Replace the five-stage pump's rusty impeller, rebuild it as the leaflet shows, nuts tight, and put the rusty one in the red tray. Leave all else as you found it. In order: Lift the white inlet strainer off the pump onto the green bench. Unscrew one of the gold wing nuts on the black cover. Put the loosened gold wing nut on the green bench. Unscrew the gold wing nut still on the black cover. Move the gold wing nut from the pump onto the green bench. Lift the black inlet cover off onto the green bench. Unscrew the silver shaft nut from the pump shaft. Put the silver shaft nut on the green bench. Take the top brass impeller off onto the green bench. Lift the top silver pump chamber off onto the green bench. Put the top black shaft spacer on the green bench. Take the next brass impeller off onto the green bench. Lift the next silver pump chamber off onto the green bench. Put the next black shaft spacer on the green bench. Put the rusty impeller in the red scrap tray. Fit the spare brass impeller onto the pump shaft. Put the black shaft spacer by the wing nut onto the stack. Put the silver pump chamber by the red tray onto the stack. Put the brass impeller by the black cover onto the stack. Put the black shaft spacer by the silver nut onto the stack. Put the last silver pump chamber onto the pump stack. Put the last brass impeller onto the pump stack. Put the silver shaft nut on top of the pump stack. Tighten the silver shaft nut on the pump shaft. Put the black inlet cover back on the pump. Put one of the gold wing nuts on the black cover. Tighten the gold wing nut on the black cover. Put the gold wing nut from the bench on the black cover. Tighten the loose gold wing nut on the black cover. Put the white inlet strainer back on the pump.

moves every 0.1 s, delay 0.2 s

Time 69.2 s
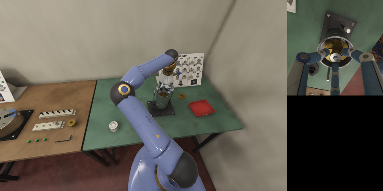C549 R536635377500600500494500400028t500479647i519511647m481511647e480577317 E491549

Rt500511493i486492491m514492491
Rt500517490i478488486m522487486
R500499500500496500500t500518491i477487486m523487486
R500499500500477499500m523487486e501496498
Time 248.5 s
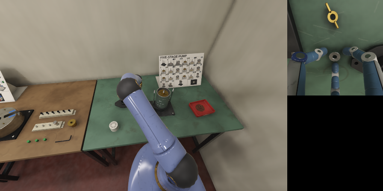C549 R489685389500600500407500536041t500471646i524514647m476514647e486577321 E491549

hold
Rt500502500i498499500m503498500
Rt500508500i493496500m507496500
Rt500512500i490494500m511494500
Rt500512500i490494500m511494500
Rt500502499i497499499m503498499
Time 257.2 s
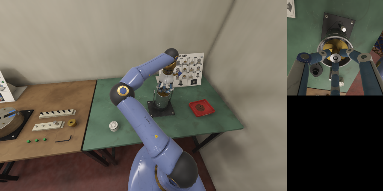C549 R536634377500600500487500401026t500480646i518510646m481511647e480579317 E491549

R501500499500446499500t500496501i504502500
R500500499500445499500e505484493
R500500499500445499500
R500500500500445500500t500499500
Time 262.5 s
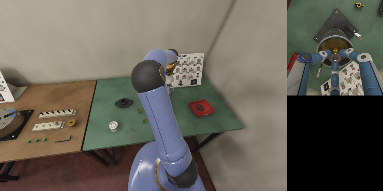C549 R536635377500600500476500597021t500482645i516509645m484509645e502550306 E491549

R500498500501555500500
R500498500501556500500e482516506
R500498500500556500500
R500498501500555500500
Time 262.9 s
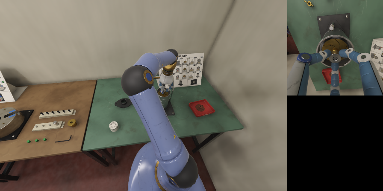C549 R536635377500600500554500584021t500481646i516509645m484509645e495555308 E491549

R501497500501555501500e486517507
R501497500501556501500
R501498501500556500500
R501498501500556500500e489519507
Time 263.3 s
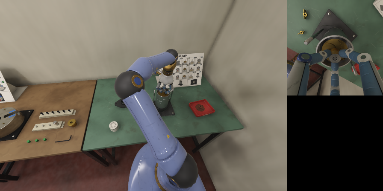C549 R536635377500600500598500520021t500481646i516509645m484509645e488562311 E491549

R501497501500556500500i481488488
R501497501500556500500e490519507
R501497500501556500500
R501497500501555500500e493517507
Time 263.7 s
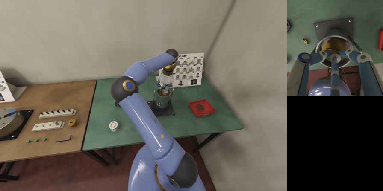C549 R536635377500600500582500443021t500482645i516509645m484509646e484570314 E491549

R501497500500555501500
R501497501500552501500e496516507
R501497500500534500500
R501497500
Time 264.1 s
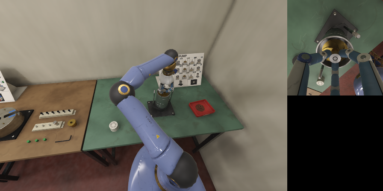C549 R536635377500600500516500401021t500482645i516509645m484509646e480577316 E491549

R502497500500502500500
hold
R500500500
hold
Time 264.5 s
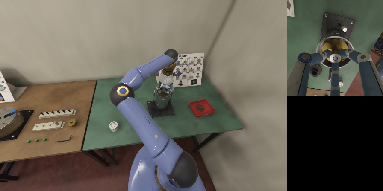C549 R536635377500600500485500401021t500482645i516509645m484510646e479580318 E491549

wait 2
R500500500
hold
Rt500515492i479488487m519486487
hold
Rt500515493i480489488m518487489
R500499500500501500500t500507497i490494495m509494495
R501497500500502500500t500500499i500500501m500501500
Rt500499500i501500500m499501500
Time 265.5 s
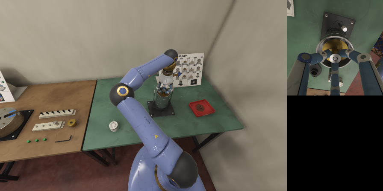C549 R535635377500600500485500401021t500482645i517509645m484509646e479580318 E491549

Rt500499500i501501500m499501500
R501499500500498500500t500498500i501501499m499500500
R501499500500495500500t500497500i502502500m498501500
R501499500500481500500t500497500i503502500m497501500
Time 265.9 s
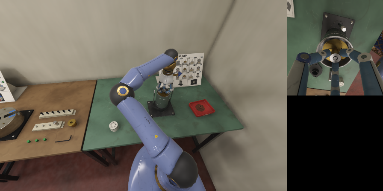C549 R536635377500600500484500401025t500480646i518510646m482511646e479580318 E491549

R500500500500462500500m498501499e503489496
R500500500500449500500
R500500500500445499500t500498500i502501500m498501500
R500499500500445499500t500497501e506484493
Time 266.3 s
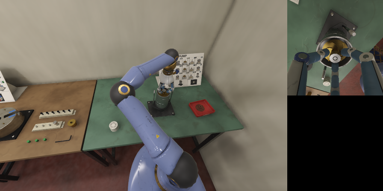C549 R536635377500600500532500405032t500477646i521512646m479512646e481576316 E491549

R499499499500445499500m498501501
R499500500500445500500
R500500500500445500500e510482493
R501499500500445499500t500499500
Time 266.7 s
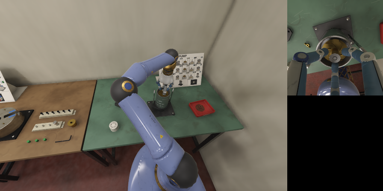C549 R536635377500600500585500448036t500474646i522513646m477513646e483570314 E491549

R500499500500445499500
R500500499500444500500e513483493
R501500500500444500500
R500500500500445499500
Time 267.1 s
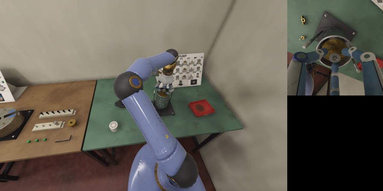C549 R536635377500600500597500525037t500473647i523513646m477513646e488562311 E491549

R500499500500445499500e515485494
R500499499499445500500i501501500
R500500500499445500500
R500500500500445500500e517487495
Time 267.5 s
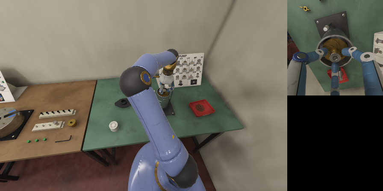C549 R536634377500600500540500591037t500473647i523513646m477513646e496554308 E491549

R500499500500445500500
R499500500500445500500
R500500500500445500500e516490496
R500500499500445499500
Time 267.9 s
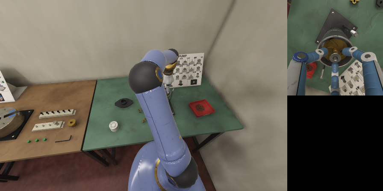C549 R536634377500600500472500596037t500473647i523514646m477513646e502550306 E491549

R500499500500445499500
R500499500500444500500e515493497
R500500500500445500500
R500500500500445500500
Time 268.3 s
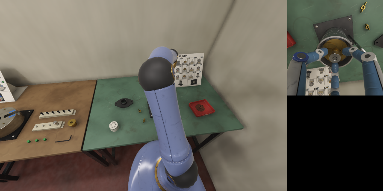C549 R536634377500600500412500547037t500473647i523514646m477513646e509546305 E491549

R500500500500445500500
R500500500500445500500e511496498
R500500499500445500500
R500499499500458500500
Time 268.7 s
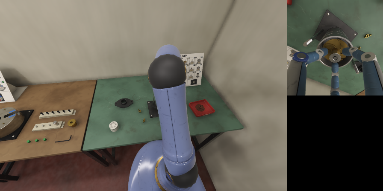C549 R536635377500600500405500469037t500473647i523514646m477513646e515543304 E491549

R501499500500480500500
hold
hold
hold
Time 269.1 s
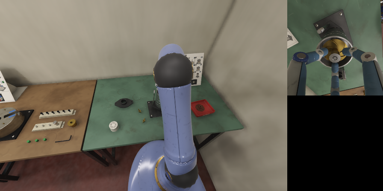C549 R536634377500600500430500428037t500473647i523514646m477513646e518542303 E491549

Rt500506500i496497500m505497500
Rt500512500i491495500m510495500
Rt500512500i491495500m510494500
Rt500505500i491495500m505498500
Ri499499499m502498498
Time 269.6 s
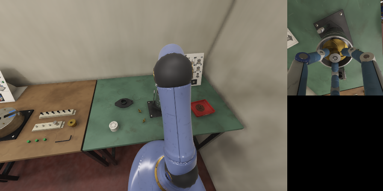C549 R536634377500600500430500429025t500480647i518511646m483510647e519542303 E491549

Rt500510495i490494494m512493493
Rt500518491i482489488m521488487
Rt500516492i484490491m518489490
R499500499500514500500t500515493
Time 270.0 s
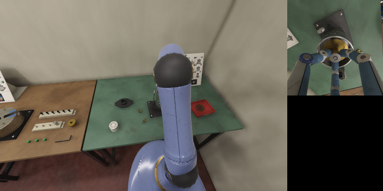C549 R536634377500600500430500429021t500482647i517510646m484510646e519542303 E491549

R499500499500536500500t500515492i483490490m518489489e490502500
R499500499500551500500t500517491i481489489m520487488
R499500499500555500500t500519490i479488487m522486486
R500500499500556500500t500520489i478488486m523486485e486505502
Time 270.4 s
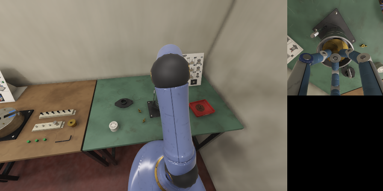C549 R536635377500600500411500455021t500482647i517509646m484510646e517543303 E491549

R500500500500556501500
R500499500500557501500m523485485
R500499500500557500500e483508503
R499499500500556500500
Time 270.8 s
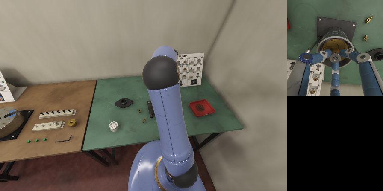C549 R536635377500600500410500543020t500482646i516509646m485510646e510545304 E491549

R499499500500555500500e481510504
R500499500500555500500
R500499500500556500500
R500499500500556501500e482512505
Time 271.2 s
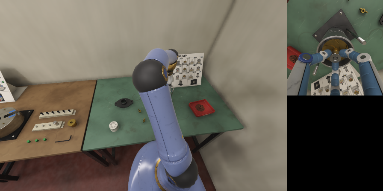C549 R536635377500600500468500595020t500482646i516509646m485509646e503549306 E491549

R500499500500556501500
R500499500500556500500
R500499500500556500500e483516505
R500499501501555500500
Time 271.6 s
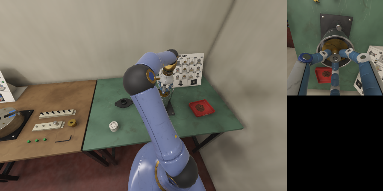C549 R536635377500600500547500588020t500482646i516509646m485509646e496555308 E491549

R500499501501555500500e483518506
R501499500500555500500
R501499501500556500500
R501499501500556500500e487518508
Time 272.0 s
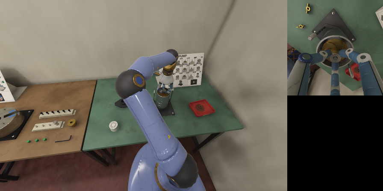C549 R535635377500600500593500537020t500482646i516509646m484509646e490560310 E491549

R501499500501556501500
R501499500501556501500e489519507
R501499500500556500500
R501499501500555500500
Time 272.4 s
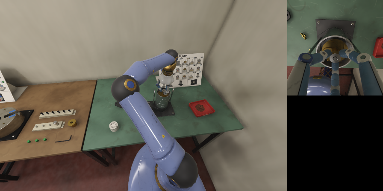C549 R536635377500600500591500458020t500482646i516509646m484509646e485567313 E491549

R501499501500555500500e493518507
R501499500500556500500
R501499500500556500500e494518507
R501498500501542501500i479487486m522484485
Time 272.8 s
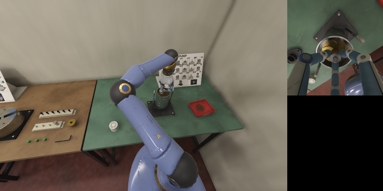C549 R535635377500600500523500403020t500482646i516510646m484510646e481577316 E491549

R501498500501520500500
R501499500500505500500
hold
Rt500519490i479487487
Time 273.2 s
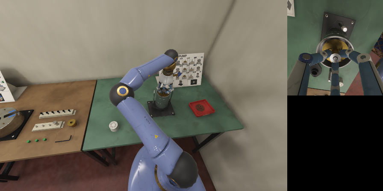C549 R535635377500600500485500401020t500482646i516510646m484509646e479580317 E491549

R501498500500500500500t500509496i490494495m511492494
R501498500500501500500t500499500i500500501m501500500
R501499500500502500500i501500500m499500500
R501499500t500499500i501501500m499500500
R501500500500498500500t500498499i501501499m499500499
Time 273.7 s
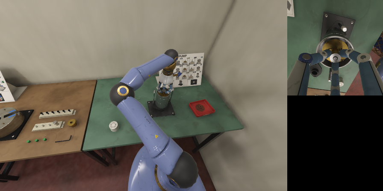C549 R536635377500600500484500401023t500481647i517510647m483511647e480580318 E491549

R500500500500494500500t500497499i503501499m498501499
R500500500500481500500t500494500i506503500m495503499e500497498
R500500500500462499500i504502501m495503500
R500500500500449499500i503502501m496502501
